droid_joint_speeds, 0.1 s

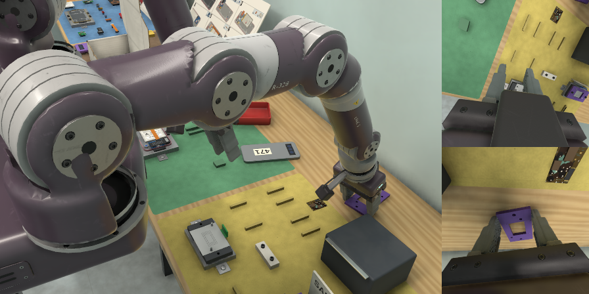R joints -12 93 -9 64 6 11 -9, 622 -64 16, 35 9 -93, -26 96 0, 54. L joints -21 -12 93 80 18 -1 18, 359 75 148, 30 -11 -95, 24 -95 19, 33. Torso joints 859. Base. Camera 52 -545 674, 34 72 -60, 90 -43 0

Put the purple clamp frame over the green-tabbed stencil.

[-0.01, -0.14, 0.02, 0.14, 0.00, -0.02, 0.01, 0.54, 0.24, 0.11, -0.05, -0.13, -0.03, 0.09, -0.03, 0.65, 0.000, 0.000, 0.000, 0.00]
